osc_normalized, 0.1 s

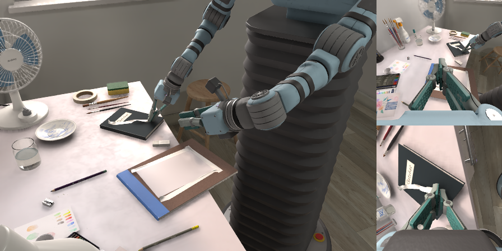R 210 -476 787, 29 -41 -87, -50 71 -50, 1. L 473 -133 1026, -9 -88 -47, -99 10 0, 0. Camera 1026 258 1459, -69 -48 -55, -57 82 -1

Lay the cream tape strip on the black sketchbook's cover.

[0.001, -0.001, 0.004, 0.000, 0.000, 0.000, 0.80, 0.000, 0.000, 0.000, 0.000, 0.000, 0.000, 1.00]
